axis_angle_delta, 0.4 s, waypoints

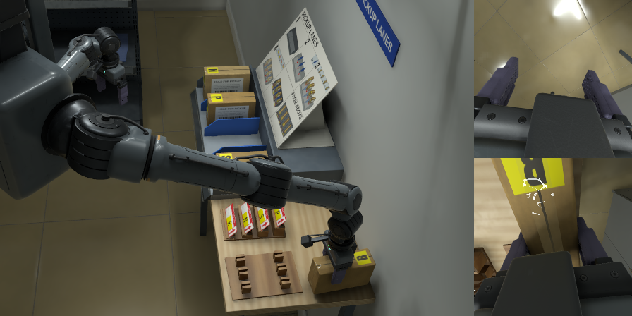R 478 -606 87, 2 -2 -100, -60 -80 0, 62. L 536 317 154, 0 0 -100, 0 -100 0, 94. Base. Camera -436 -890 1397, 58 40 -71, 62 -78 7

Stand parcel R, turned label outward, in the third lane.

right position: -0.4 2.2 11.9; rotation: -0.04 -0.01 1.00 4.4; gripper: 5.2
left position: 0.1 -0.2 0.0; rotation: -0.69 -0.68 -0.24 0.1
base: 0.0 0.0 0.0
